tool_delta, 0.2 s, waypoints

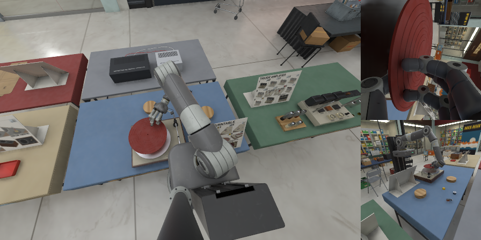R -203 822 386, -46 35 -82, -16 -94 -31, 27, tips 0 -35 177, 30 -20 142, 0 15 178, -30 -20 142. Base. Head -10 63. Camera 1027, 0 89 45, 100 0 0

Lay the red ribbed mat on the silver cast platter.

R510488509500509497485t500523493i500494496m500500500r500496499 B500500500
